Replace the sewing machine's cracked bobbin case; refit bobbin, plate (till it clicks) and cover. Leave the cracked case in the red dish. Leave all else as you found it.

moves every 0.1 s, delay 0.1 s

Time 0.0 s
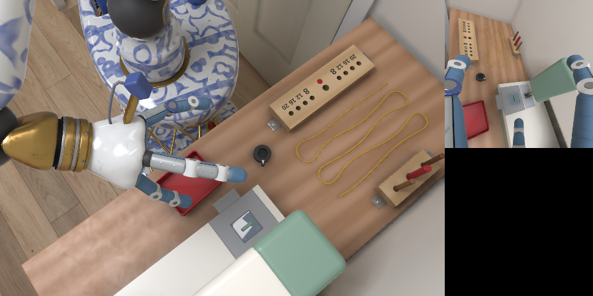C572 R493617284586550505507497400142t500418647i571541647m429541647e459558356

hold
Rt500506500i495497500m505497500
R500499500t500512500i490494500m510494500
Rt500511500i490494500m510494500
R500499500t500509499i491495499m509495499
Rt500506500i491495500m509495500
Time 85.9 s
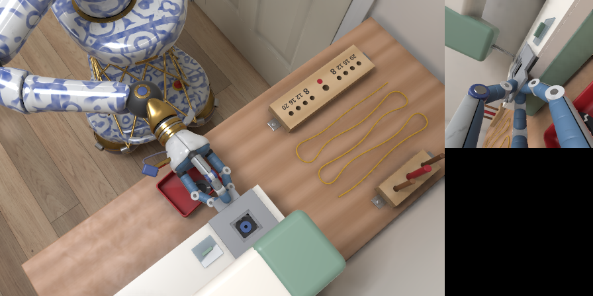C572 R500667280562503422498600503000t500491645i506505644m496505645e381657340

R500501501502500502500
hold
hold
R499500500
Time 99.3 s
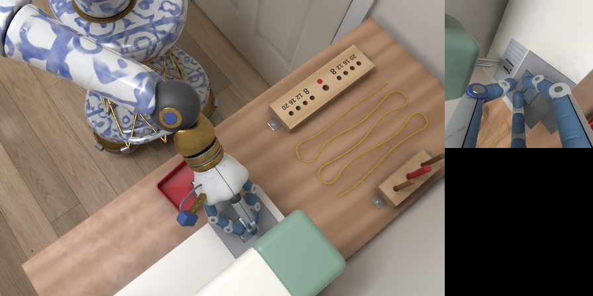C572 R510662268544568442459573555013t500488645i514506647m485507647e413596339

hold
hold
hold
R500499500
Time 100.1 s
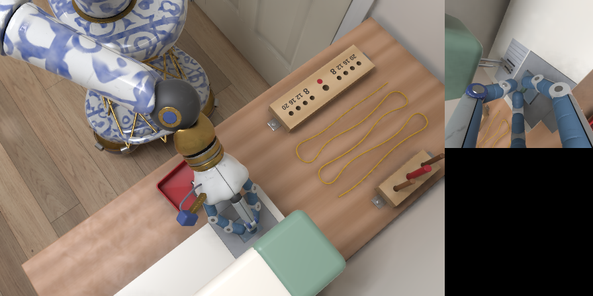C572 R510661268545568442459573555012t500489645i514505646m485507647e413596339

R496496505502498502500
R497498504
R499499502501499501500
hold
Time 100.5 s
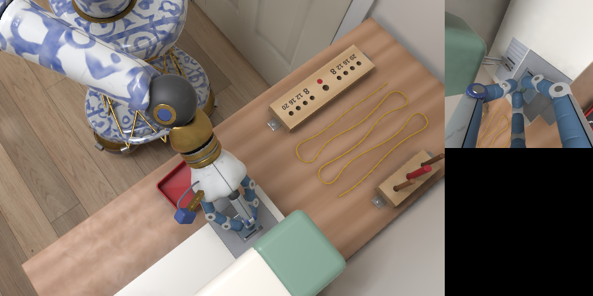C572 R509659269544570444457571556012t500489645i514505646m485506647e412595340

hold
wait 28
R500500500
R500501499498501499500
R501502498496501499500
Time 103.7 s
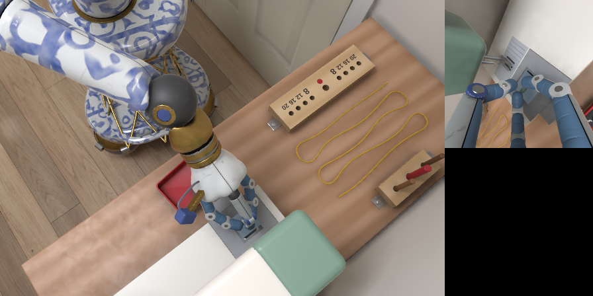C572 R509659269544571445457571556012t500489645i514505646m485506647e412595340

R502502497495500499500
R501502497495500499500
R500504499
R501504500498500499500
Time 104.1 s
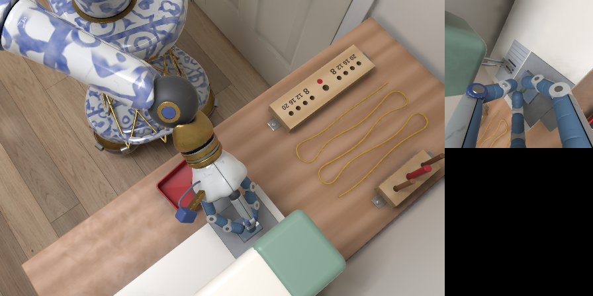C572 R509660268545566440458575551012t500489645i514505646m485506647e412594340

R501503500
R500502501
hold
R499500501
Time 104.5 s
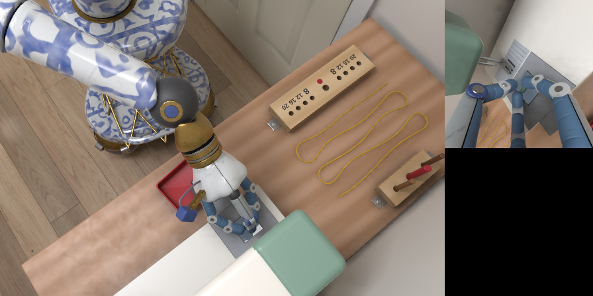C572 R510662268545565439458576550012t500489645i514505646m485506647e412595340

R499500500503500500500
R500501499506500500500
R500501499506500499500
R500501499505500499500
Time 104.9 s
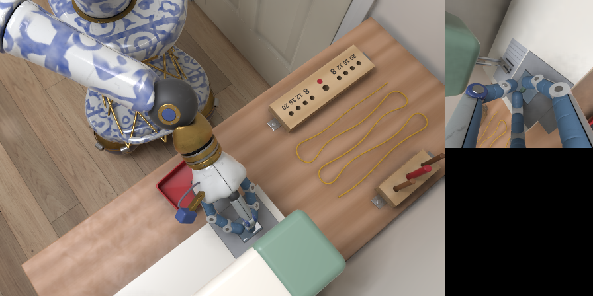C572 R509662268545568443459573554012t500489645i514505646m485506647e412596340

R500500499t500498501i496501499m505500498
R500500498t500494501i500503499m501503499
Rt500492502i503505501m498504500
R501499499m498504500
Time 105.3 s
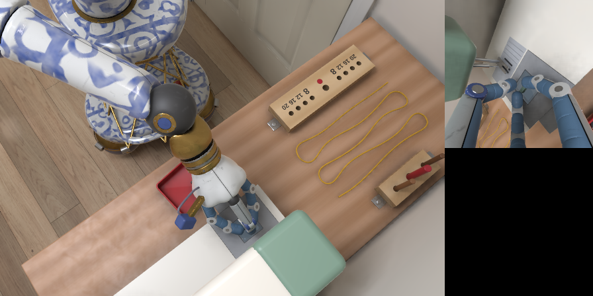C572 R509662268546570445459572556015t500485646i514506646m485507646e412596339

Ri504504501m497504501
Ri503503500
Rt500499500i501502500m499501500
Ri500501500
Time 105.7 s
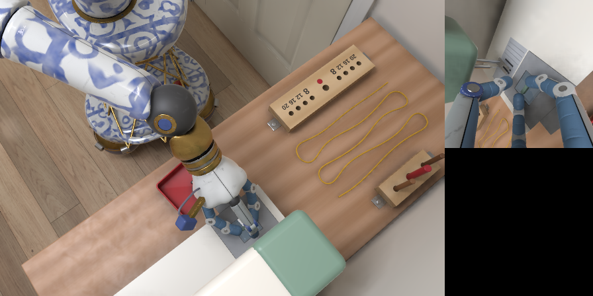C572 R510662267546570445459572556025t500480647i518511647m482510647e412596339

Ri499499500m501500500
R500498500
R500496500
R499494501
R499494501
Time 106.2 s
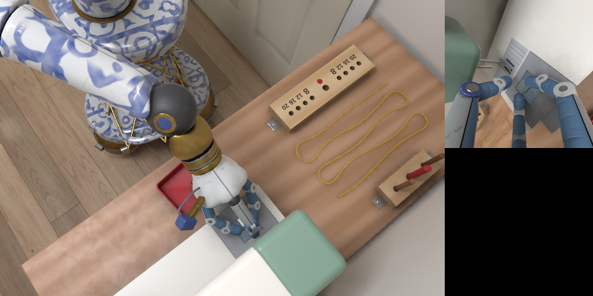C572 R510660268546570445459572556024t500480647i517510647m483510647e412596339

R497492504
R495491507t500499500i501501500m499500500
R491490512500500501500
R487489517499500502500t500498500i502501500m498501500
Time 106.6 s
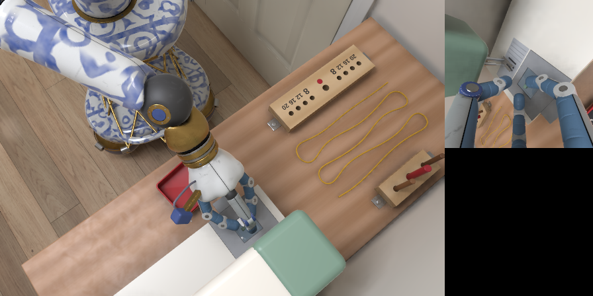C572 R507657271546570445459572556025t500479647i518510647m482510647e410592342

R481484525t500493500i507504500m493504500
R477479530498500500500t500487500i511506500m489506500e478476530
R475475532497500499500t500484500i515508500m485508500e475476535
R477475530496500498500t500484500i514508500m486508500e476478538
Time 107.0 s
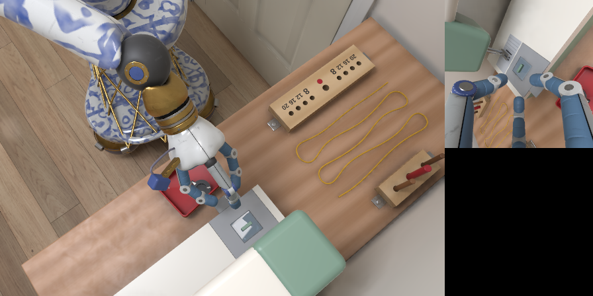C572 R498648283545568442459574554048t500467647i527516647m473516647e401582355

R481479525497500498500
R486485518498500498500
R493492509
R498497503
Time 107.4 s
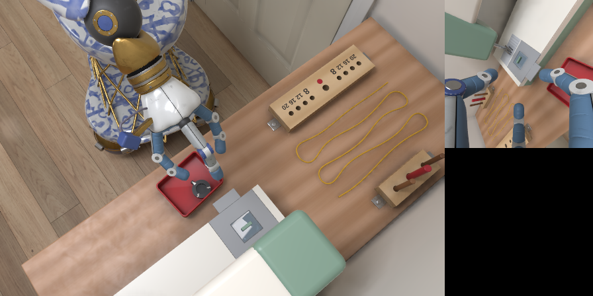C572 R492641291547564439461577551069t500457647i536521647m464521647e396577365

hold
hold
hold
hold
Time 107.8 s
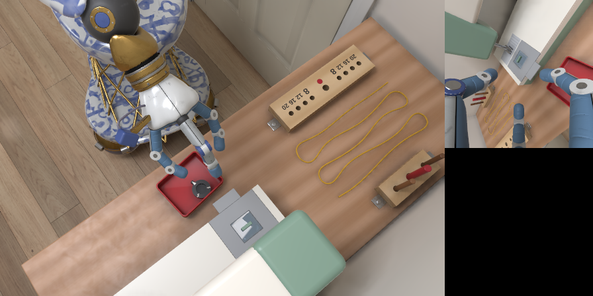C572 R492641291547564439461577551069t500457647i537521647m463521647e395577366

hold
hold
hold
hold
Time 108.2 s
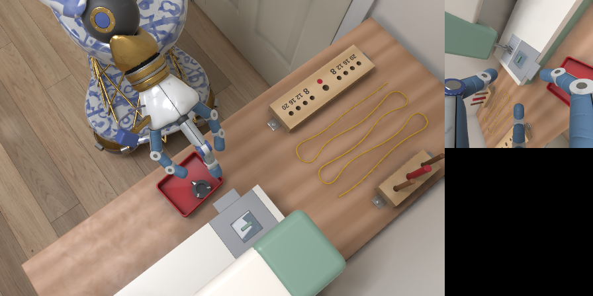C572 R492641291547564439461577551069t500457647i537521647m463521647e395577366

hold
hold
hold
hold
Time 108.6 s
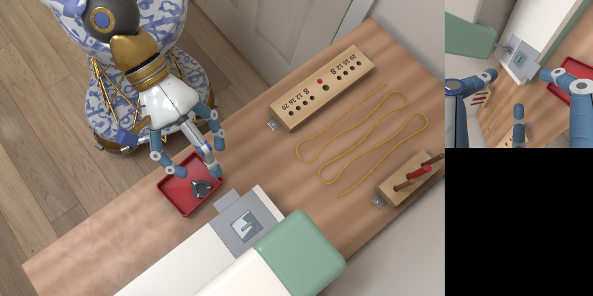C572 R492641291547564439461577551069t500457647i537521647m463521647e395577366

done
